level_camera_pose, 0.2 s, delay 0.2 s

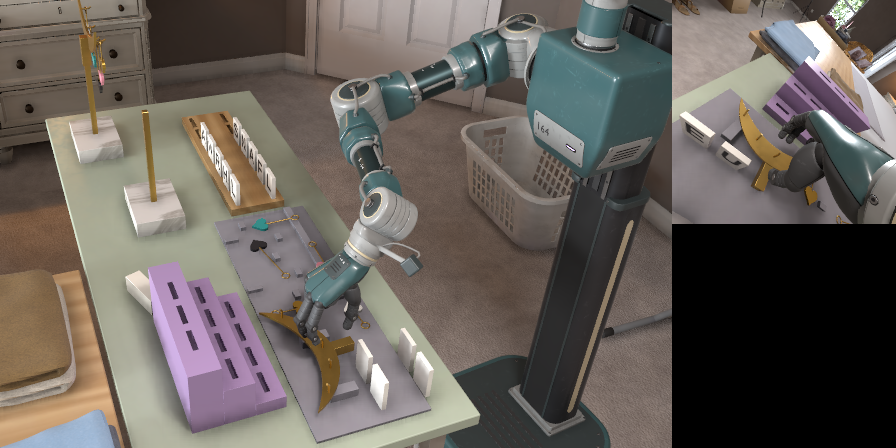R 38 930 984, 0 100 0, -87 0 -49, 50, tips 15 14 125, 24 79 125, 6 79 125, -10 41 66, -21 39 60. Base. Camera 1786, 3 59 81, 100 -5 0
R509733496500600500413500451050t500500500i500500500m500500500r500500500l500500500 B500500500

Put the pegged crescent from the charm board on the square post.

R506735499500600500414500449050l500500499
